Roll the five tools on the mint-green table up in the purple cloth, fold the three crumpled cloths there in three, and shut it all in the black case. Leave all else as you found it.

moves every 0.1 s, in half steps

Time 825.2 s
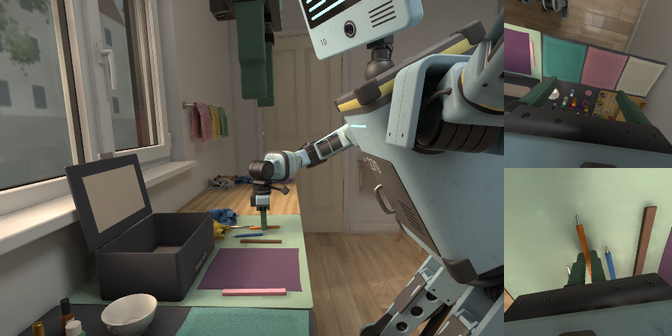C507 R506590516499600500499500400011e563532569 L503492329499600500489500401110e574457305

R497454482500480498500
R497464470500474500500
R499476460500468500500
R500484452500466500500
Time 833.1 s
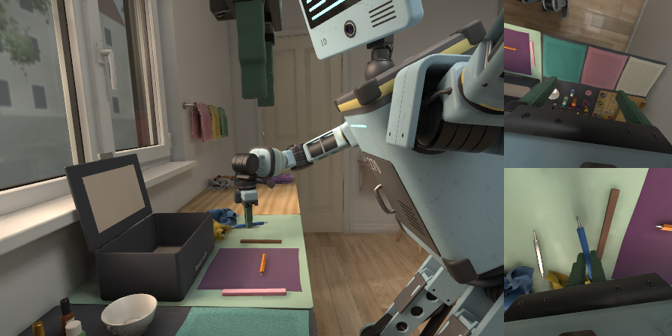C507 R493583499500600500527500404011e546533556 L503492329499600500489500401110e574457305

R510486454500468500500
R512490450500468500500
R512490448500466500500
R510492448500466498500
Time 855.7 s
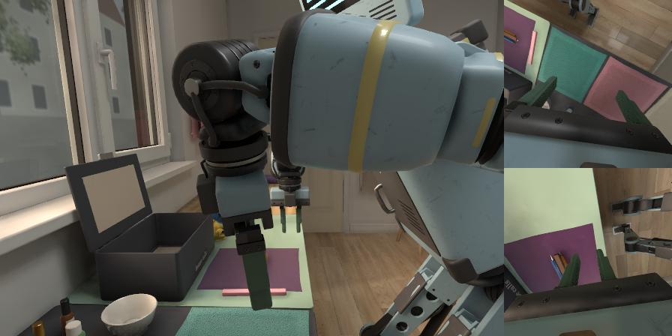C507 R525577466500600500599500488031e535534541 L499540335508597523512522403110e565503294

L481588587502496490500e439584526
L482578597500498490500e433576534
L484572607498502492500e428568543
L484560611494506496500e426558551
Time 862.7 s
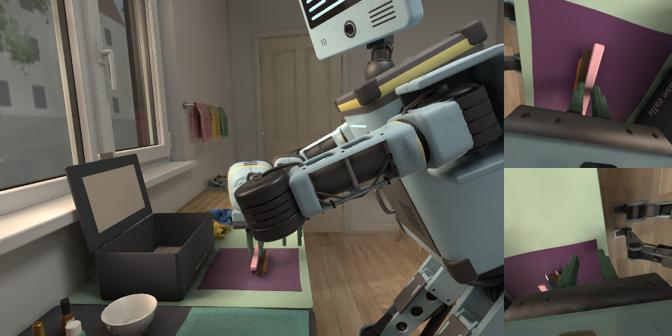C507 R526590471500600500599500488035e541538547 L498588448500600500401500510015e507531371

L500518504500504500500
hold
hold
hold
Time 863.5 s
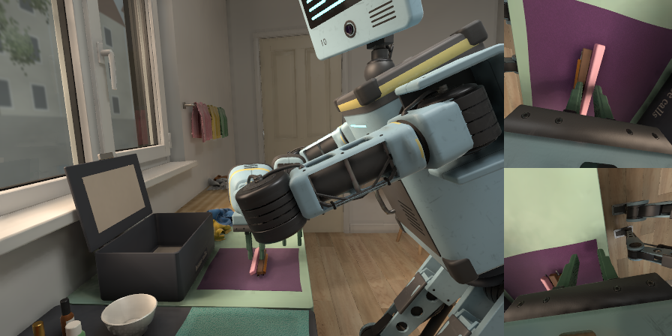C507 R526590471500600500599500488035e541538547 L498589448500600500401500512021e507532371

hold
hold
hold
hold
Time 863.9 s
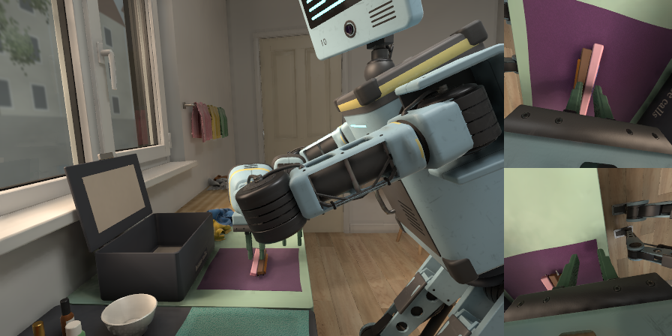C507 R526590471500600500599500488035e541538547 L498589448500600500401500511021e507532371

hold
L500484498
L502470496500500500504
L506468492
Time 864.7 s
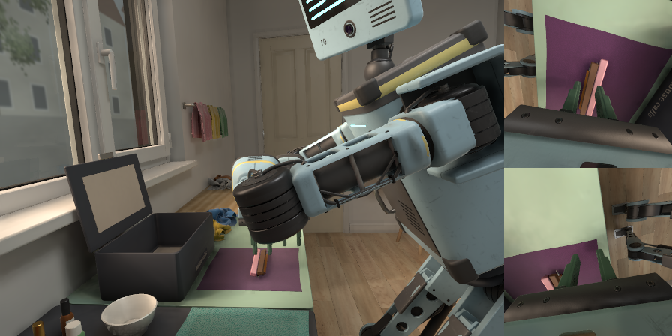C507 R525590471500600500599500488032e541538547 L503583440500600501401500512028e507529364

R498500500 L548506436
R498502500 L550506436
R498502502 L548508440
R498504502 L540512448
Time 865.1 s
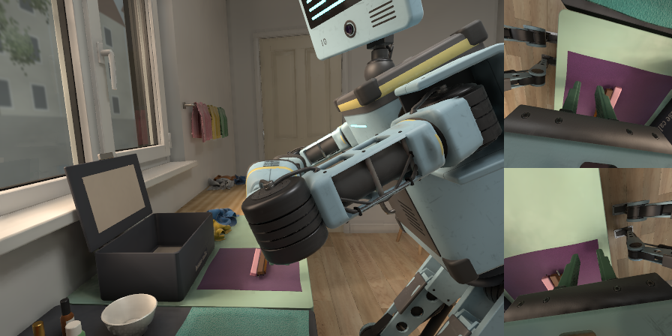C507 R525590472500600500599500488032e541538547 L514585427500600501401500511028e511531351

R498506500500500498497 L533518459498500500503
R498512498500500498497 L523530473
R498516498 L517540481
R498516500 L512538488
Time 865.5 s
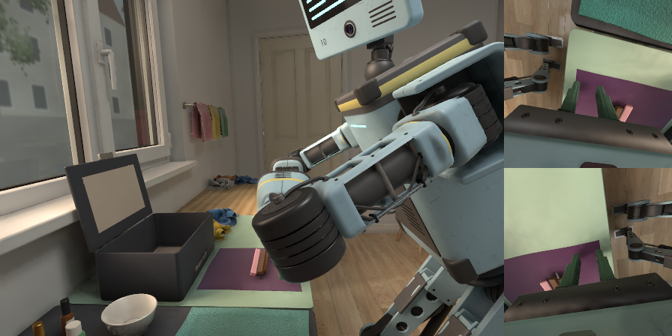C507 R524593471501600500599499488029e541539547 L518591421499600500401499512031e514534344

R500510500 L506528494
R500506500 L502514498
R500502500
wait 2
R500502500 L500500500
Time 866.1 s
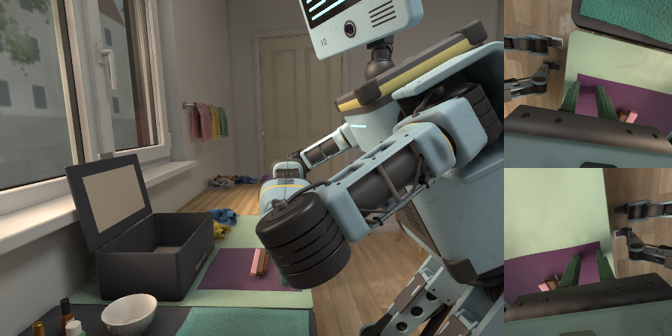C507 R524594471501600500599499488029e542539547 L519594421499600500401499512031e515535344

R500504500 L500504500
R500506500 L500506500
R500506500 L500506500
R500506500 L500506500
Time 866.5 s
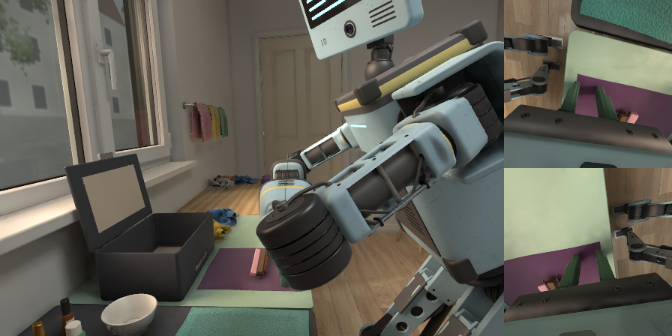C507 R524595471501600500599499488029e542540547 L519595421499600500401499512031e516536344

L500506500
L498506500500500500497
R500506500 L498506500500500498496
R500506500500498500495 L498506500500500498496
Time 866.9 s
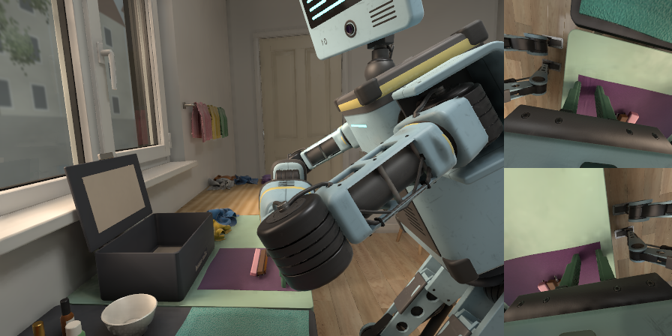C507 R524595471500600500599500488029e542540547 L519595421499600500401499512027e516536344

R498506500
R498506500500500498495 L498506500500500500495
hold
R498506500500500500495 L496504500500500500494
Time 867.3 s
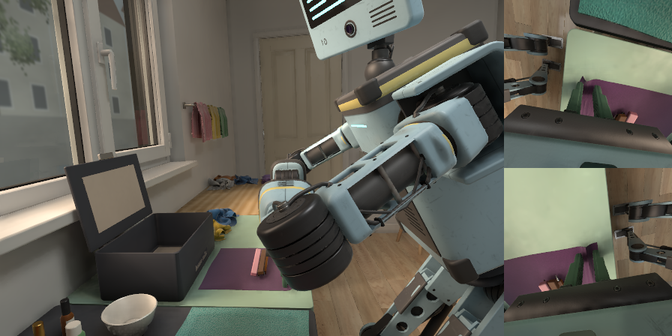C507 R524595471500600500599500489019e542540546 L518595421499600500401499512020e516536344

R496504500
R496504502500500500495 L496506498500500498496
R496506502 L494506498
R496506502500500500497 L494504498500500500497
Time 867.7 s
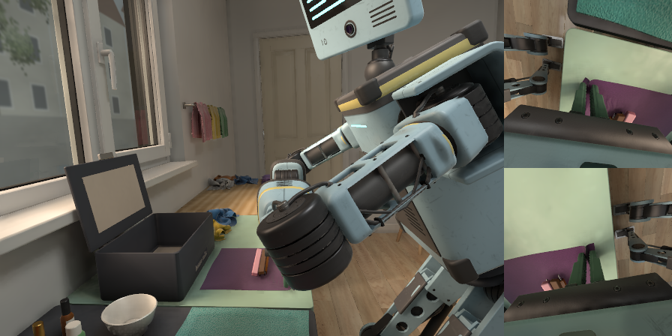C507 R523595471500600500599500489008e542540547 L518595421500600500401500512009e516536344

hold
R496506500 L498506500500500500495
L496506500
R496506502
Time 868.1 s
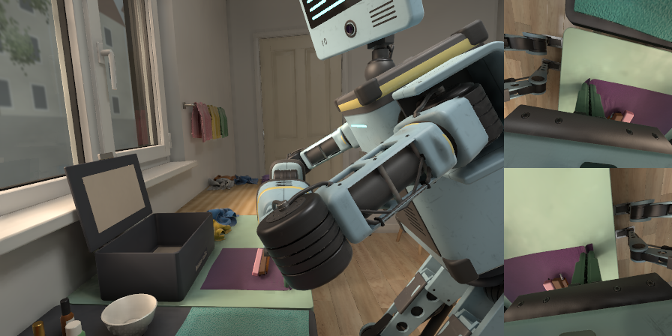C507 R523595471500600500599500489002e541540546 L517595421500600501401500512002e516536344

hold
L498506498
hold
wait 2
R498500502500502498500 L496498498498498500500
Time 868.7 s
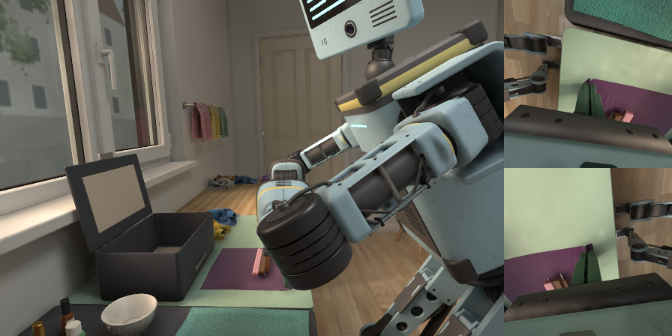C507 R523595472500600500599500489002e541540546 L517595421500600501401500512002e516536344

R496492502 L494492498496498498500
R492482500500502498500 L492482500498500496500
R490474500500502494500 L492474500498500494500
R488470502500500490500 L488472500498500490500
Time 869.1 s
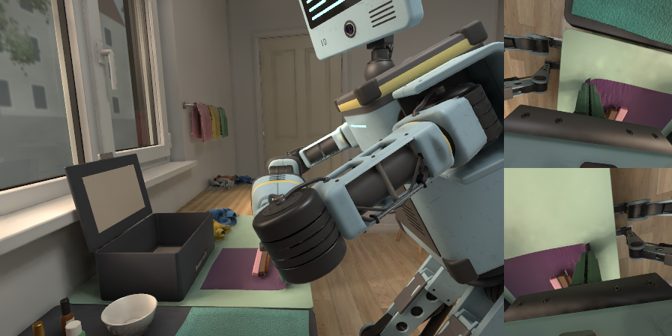C507 R521591472503600500599497488002e540538546 L516592421502600499401502511002e514534344

R484472503500500488500 L484472503500500488500
R480474503500500488500 L482474503500500488500
R478478503499500486500 L478476501497500486500
R476480503497500486500 L476480503497500484500
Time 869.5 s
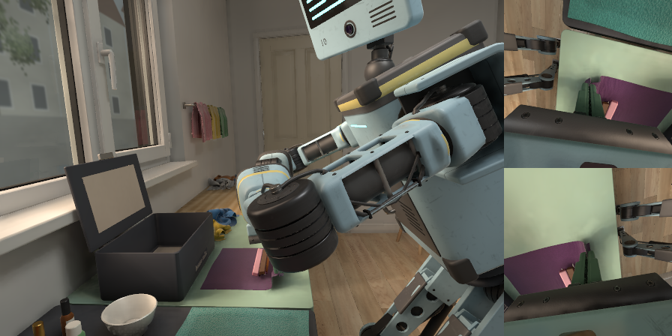C507 R517585472513599499598487488002e538535545 L511586422513599498402513511002e513531346

R474486503497500484500 L474486503497500484500
R472490505499500484500 L472490503497500486500
R470494503499500486500 L470492503499500486500
R470496503499500486500 L470494503499500486500
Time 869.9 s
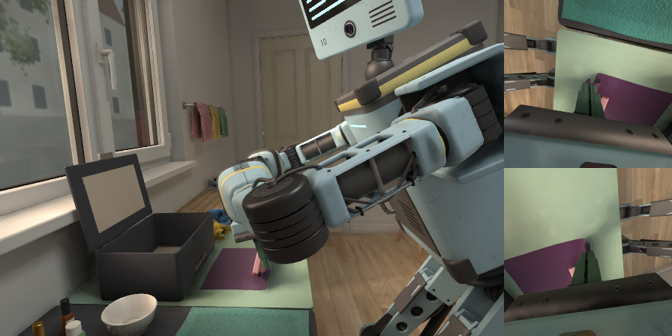C507 R511583473524597497596476488002e535533543 L505583422524597497404524511002e511529349

R470498505499500486500 L470498503497500486500
R470504505497500486500 L468504503497500486500
R472510503497500486500 L470510503497500486500
R474514503499500486500 L474514503499500486500
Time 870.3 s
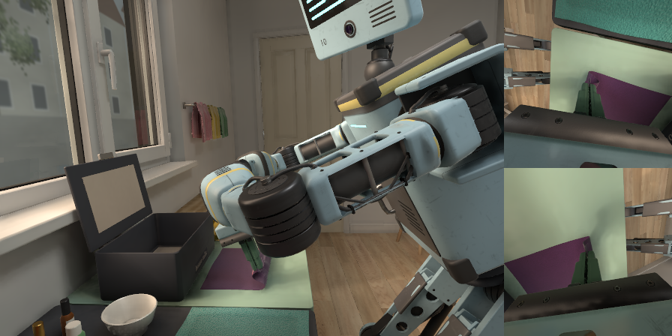C507 R505584474535594496593465489002e532533538 L499585423534594495407535511002e509529354

R476516505500500488500 L476516501500500488500
R480520503500500490500 L480518501498500490500
R486520503500500492500 L486520501498500492500
R490516502 L490516500
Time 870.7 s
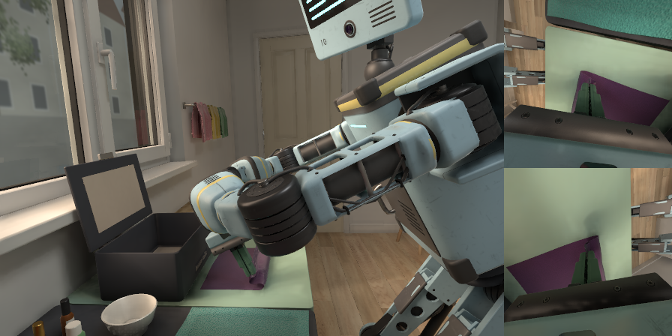C507 R501587474541591495590458489002e530534534 L495588423541591495410541510002e509531358

R494512502500500498500 L492510500500500498500
L496506500
hold
hold
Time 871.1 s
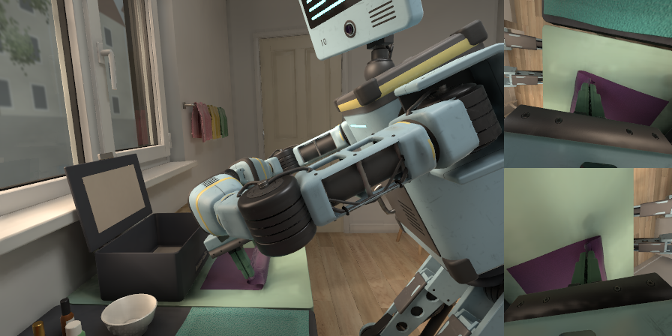C507 R500589474542591495590458489002e530535533 L494589424542591495410542510002e509532359

hold
R496500500500500502506 L498500500500500502510
R492500500502500506516 L494500500500500506517
R490500500502500512500 L490500502502500510500
R488500498501498514504 L488500502502500512503
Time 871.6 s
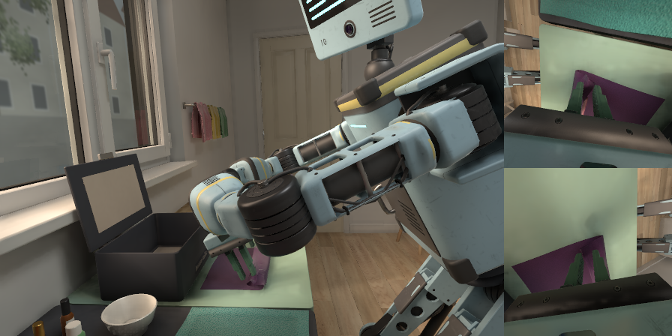C507 R499589475539592496591461489018e530534533 L493590424539592495409539510019e509531359

R490500498500498510500 L490500502502500510500
R492500500500500506500 L494500502500500508500
R496500500500500504500 L496500500
hold
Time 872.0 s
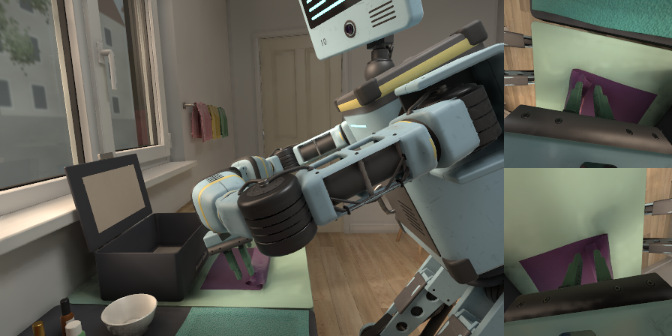C507 R497589474533594496594467489022e530534534 L491590424533594496406533511022e509531358

hold
hold
hold
hold
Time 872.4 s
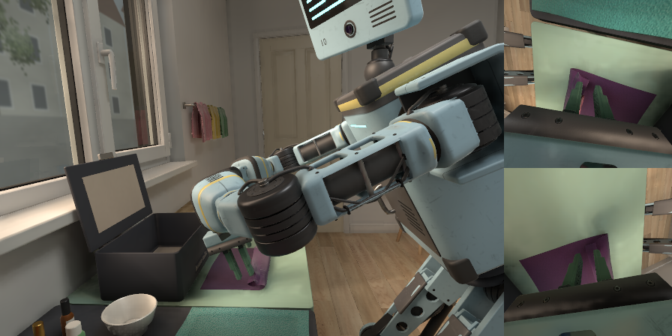C507 R497589474532595496594467489022e530534534 L491589424533594496406533511022e509531358

R502492500500500504503 L502492500502500504503e498490492
R502482498502500510508 L502484498502500510508
R504474494503500516500 L504476496503500516500
R506474488501500520509e501484518 L508474496503500520505
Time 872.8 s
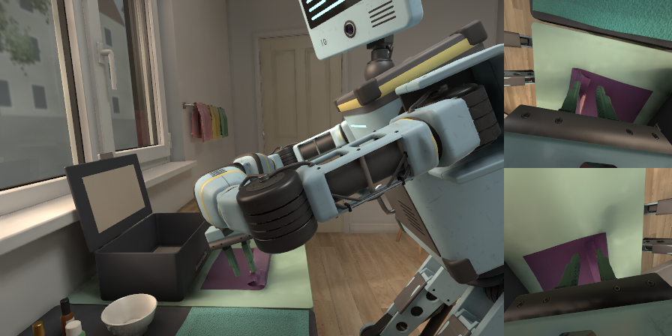C507 R498586474526596497596474489030e531532536 L492587424526596497404526511030e508528355

R507482476497502520500 L512474500507500526500
R511492460493502518509 L518480501509500532504
R514498441489502518500 L526482501511500534500
R513498431489500518509 L534484503513500532504
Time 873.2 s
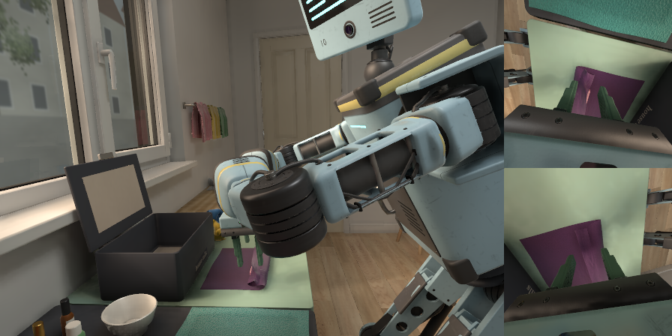C507 R500583466511599493599488488048e531532537 L495581424504600504401504512039e511527346

R512498434489500518500 L536488505513500532500
R508500442489502516503 L536492505511500532500
R505504460490502512500 L532494505511502530500
R501510478494500508500 L528496505511502526500
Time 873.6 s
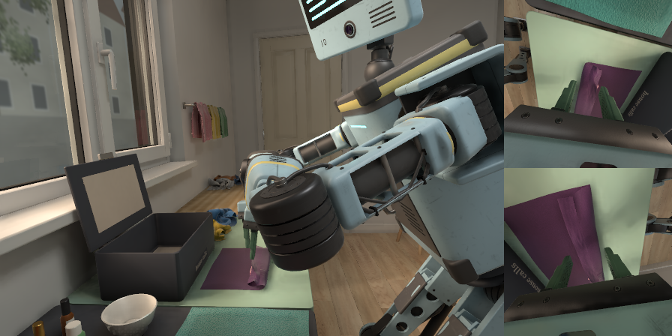C507 R501583454501599486599498488060e531536533 L502579425483598512402482512043e514528340

R500522488 L528500507509502524500
R500534490498500500500 L526500507509502522503e508510496
R500540494 L522502507507502520500e506510498
R500538496498500500500 L518500507507502518500e506512500
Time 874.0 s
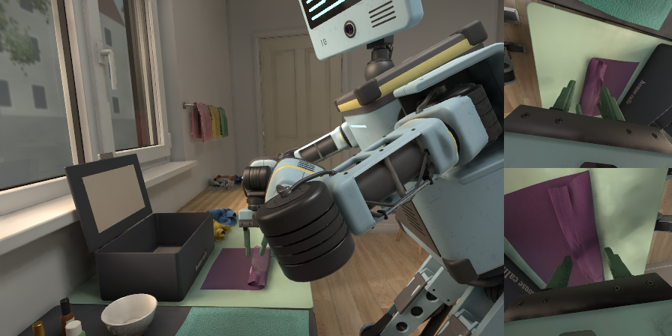C507 R501590451498599484599500488060e532539532 L508579426465592520408463511046e516531339

R500530500 L514500505506502512500
R502520500 L508502504504500508500
L504502502
hold
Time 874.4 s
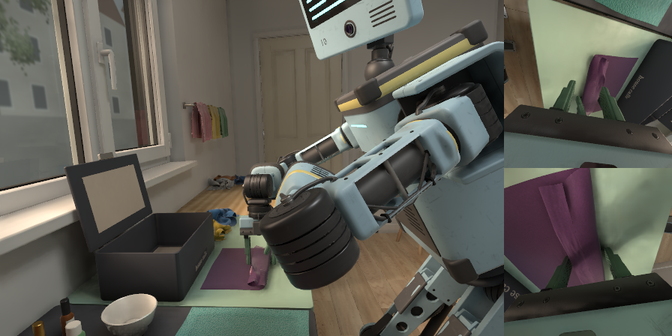C507 R501594451498599483599500488060e533541531 L511579427459588523411456510046e517533339

hold
R500500500500500500496
hold
R500500500500500500496
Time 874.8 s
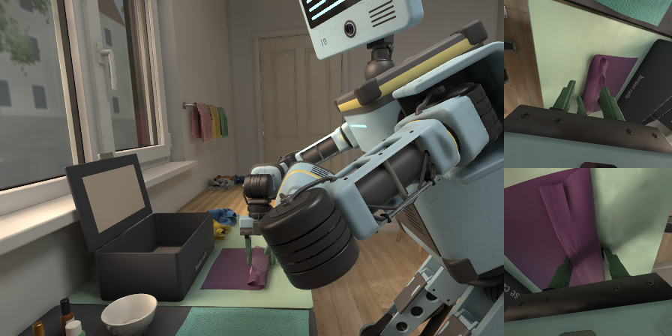C507 R501594451498599483599500488056e533541531 L511579427459588523411456510046e517533339

hold
R500500500500500500496
hold
R500500500500500500496
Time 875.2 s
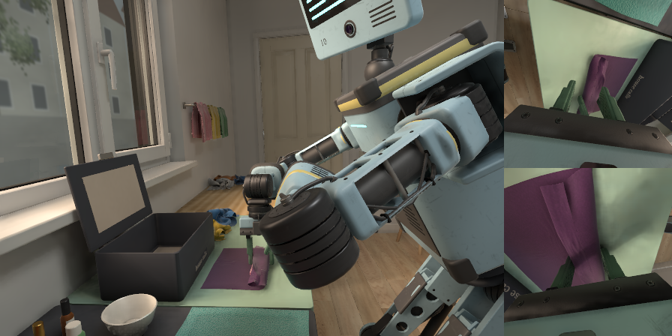C507 R501594451498599483599500488048e533541531 L511579427459588523411456510046e517533339

hold
R500500500500500500496
hold
R500500500500500500496
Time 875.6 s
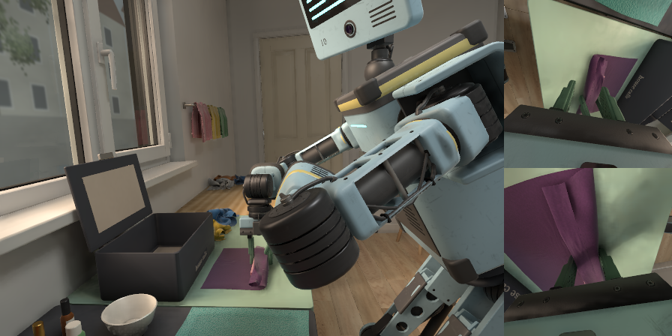C507 R501594451498599483599500488040e533541531 L511579427459588523411456510046e517533339

hold
R500500500500500500496
hold
R500500500500500500496
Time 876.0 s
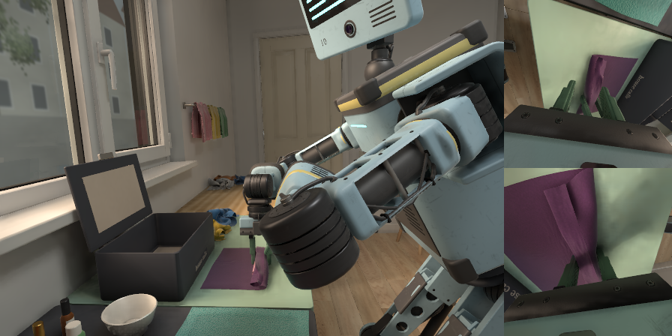C507 R501594451498599483599500488032e533541531 L511579427459588523411456510046e517533339

hold
R498500500500500500496
hold
R500500500500500500496
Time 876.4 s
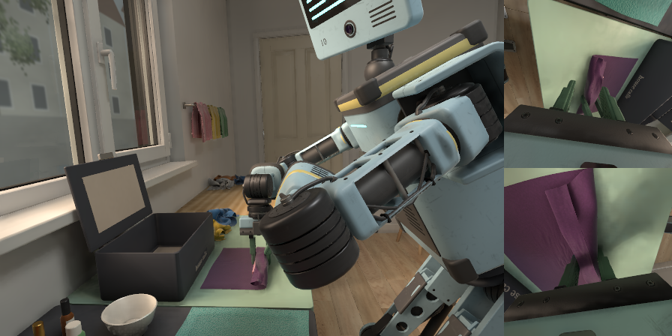C507 R501594451498599483599500488031e533541531 L511579427459588523411456510046e517533339

R500500500
hold
hold
R502498500498500496500
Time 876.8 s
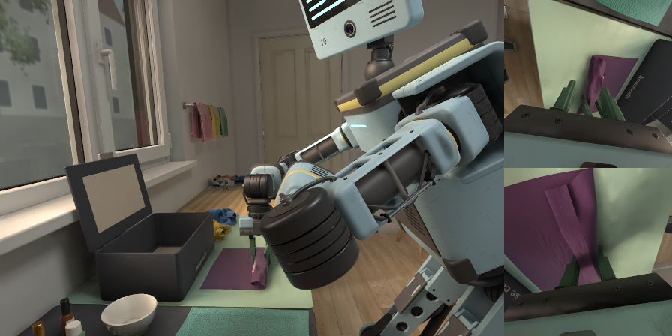C507 R501594451498599483599500488030e533541531 L511579427459588523411456510046e517533339

R504496498498500490500
R506494498497500482500
R510492496497500476500
R510492498497500474500
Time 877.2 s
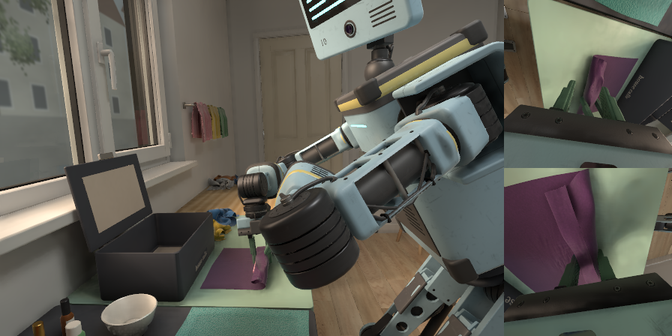C507 R503593451510598481599488488030e532541530 L511579427459588523411456510046e517533339

R512492498497500472500
R512492498497500472500
R512492500497500474500
R512494500497500474500
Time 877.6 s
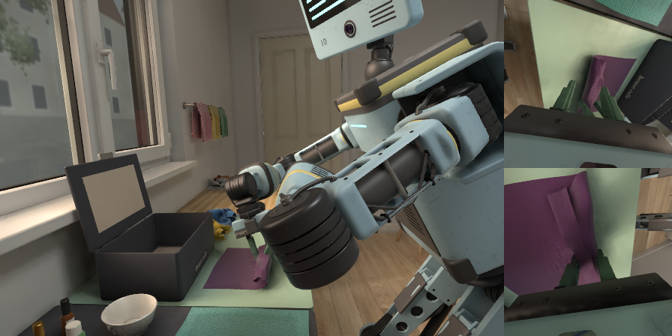C507 R505591450529593479594468489030e531541527 L511579427459588523411456510046e517533339

R512494500497500472500
R512494498497500472500
R512494498497500472500
R512496500497500472500e495500482
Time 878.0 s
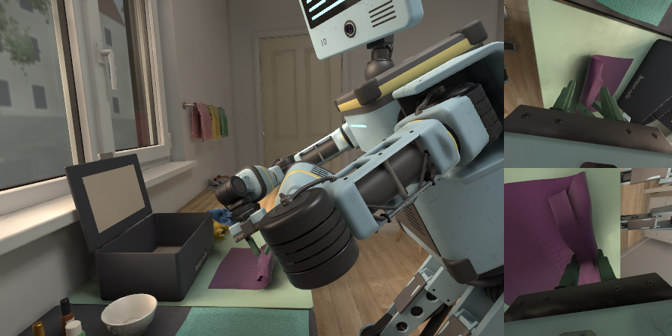C507 R507590450546586477587451490030e530542523 L511579427459588523411456510046e517533339

R512496500497500472500
R512494498497500472500
R512494498497500474500
R512496498497500476500
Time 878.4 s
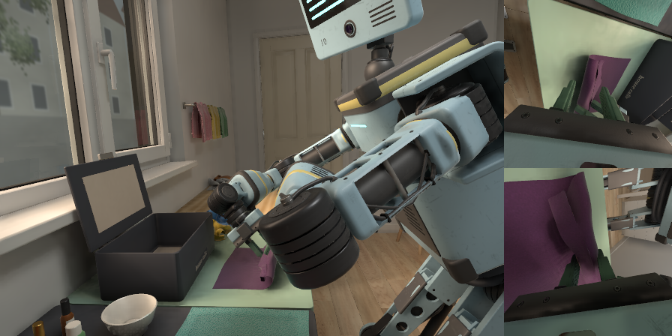C507 R510589450564573475573433492030e530543518 L511579427459588523411456510046e517533339

R510496500497500478500
R508496500499500484500
R504498500500500490500
hold
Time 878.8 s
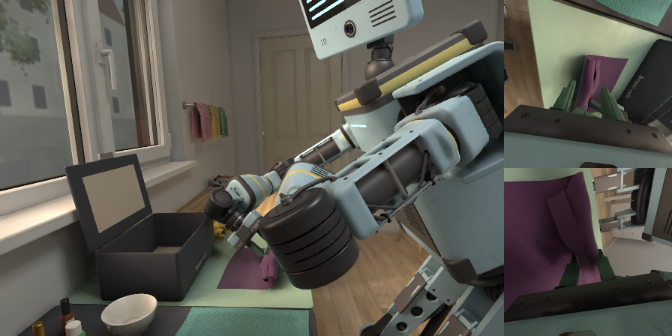C507 R512588449572564474564424493030e529544515 L511579427459588523411456510046e517533339

R500500500
hold
hold
L506500512500500506500
L515500525500500512496
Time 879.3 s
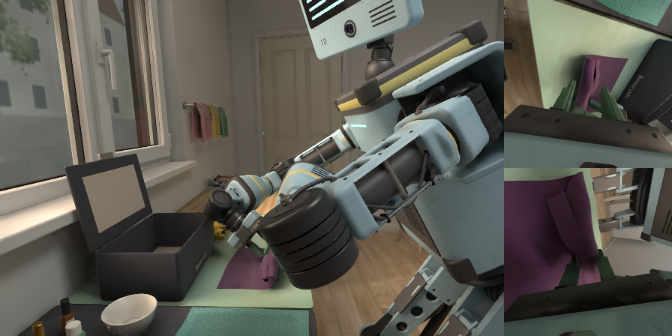C507 R512588449573563474564424493030e529544515 L511579428458588523411455510046e516534340

L521502539501500518500
L520502545501500524497
L514504544503502524500
L505508540503500520500
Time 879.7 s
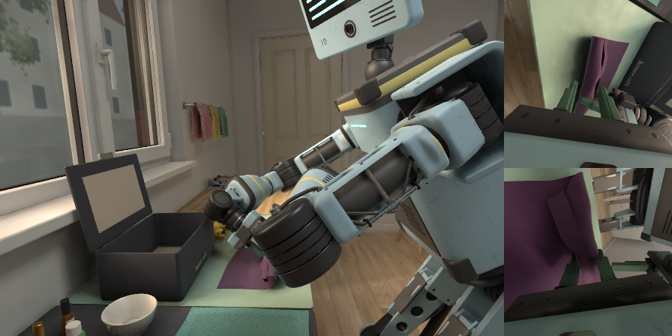C507 R512588450573564474564424493030e529544515 L515580437445580524420441510039e514540353

L497516530501500514500
L491522522500500508500e497508524
L487524515
L484522511
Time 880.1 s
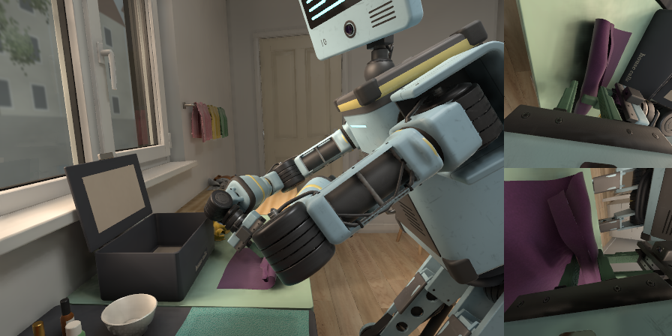C507 R512589449573564474564424493030e529544515 L513584442439576524424436509039e514543359

L484520507
L484520505
L484520503
L484516503
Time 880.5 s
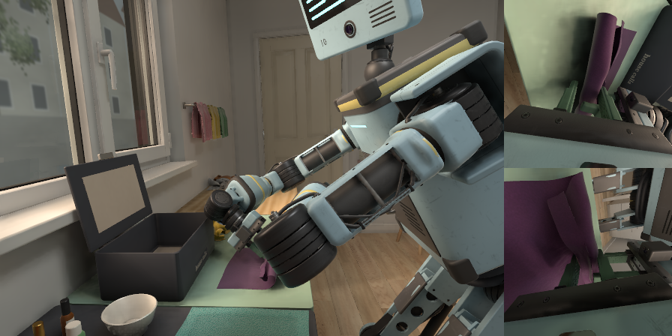C507 R512588449573564474564424493030e529544515 L510588443439576524424436509039e515543358

L488512502
L492508500
hold
hold
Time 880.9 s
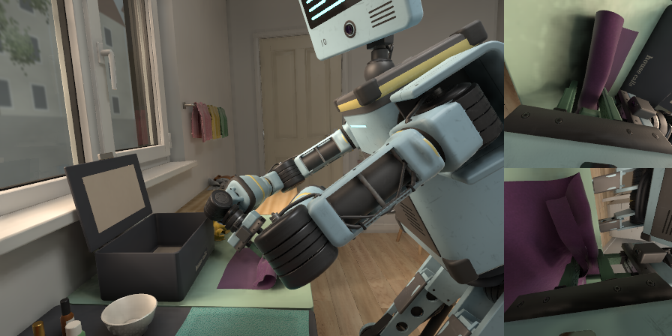C507 R512588449573564474564424493030e529544515 L508590444439576524424436509039e515543358

hold
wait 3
L500500500500500502496
hold
L500500502500500500496
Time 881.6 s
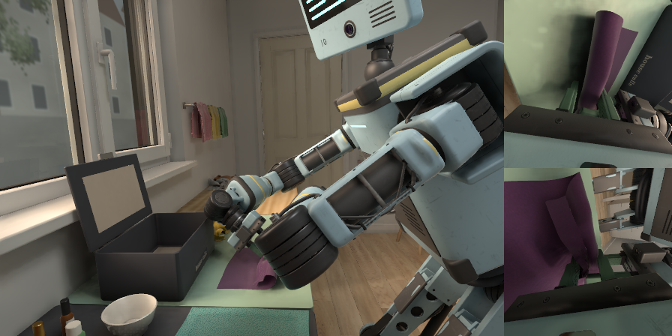C507 R512588449573564474564424493030e529544515 L508590444439575524424435509035e515544358

L500500502500500498496
L500500500500500500496
L500500498500500500496
L502500500500500500496
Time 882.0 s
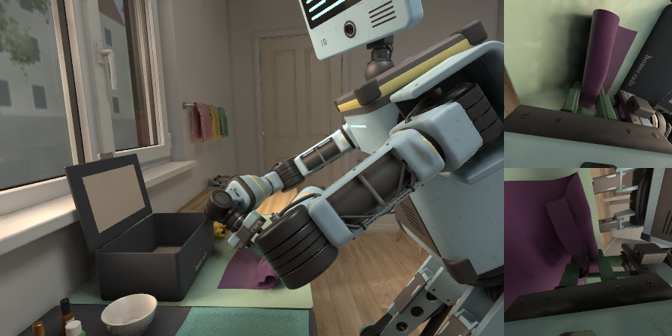C507 R512589449573564474564424493030e529544515 L508590444439575524424436509028e515544358

L502500500
L502502500500500500496
L502502500
hold
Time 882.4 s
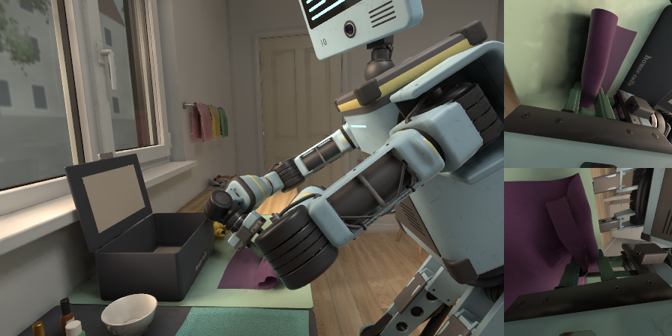C507 R512589449573563474564424493031e530544515 L508590444439575524424435509025e515544358

hold
L502502500500502498496
hold
L502502500500500498506
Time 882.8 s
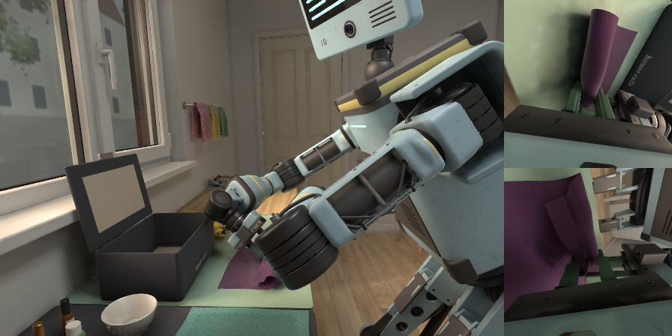C507 R512589449573563474564424493031e529544515 L508590444439575525424436509024e515544357

L502500500500500500500
hold
hold
hold
R498500500500500500511
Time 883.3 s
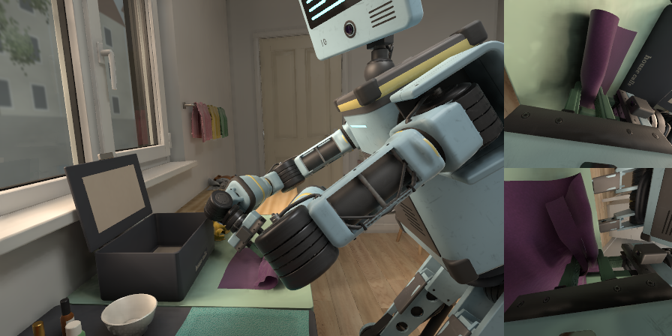C507 R512589449573563474564424493030e529544515 L508590444439575525424435509024e515544357

hold
hold
L502500500500500500506
hold
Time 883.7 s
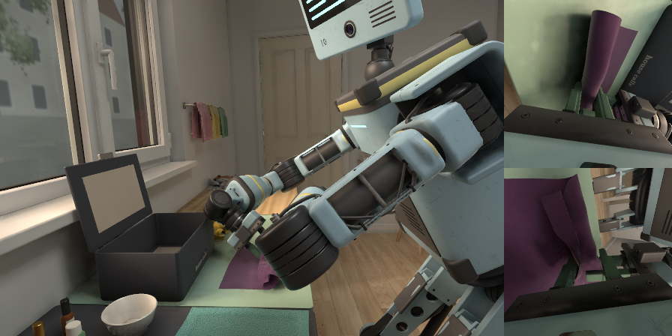C507 R512588449573563474564424493041e529544514 L508590444439575525424436509023e515544357

hold
hold
hold
hold
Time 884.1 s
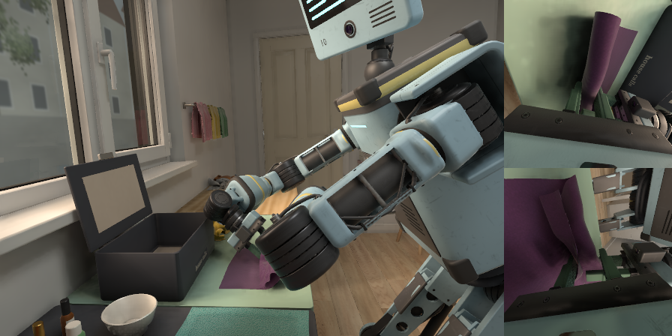C507 R512588449573563474564424493041e529544514 L508590444439575524424436509022e515544357

hold
hold
hold
hold
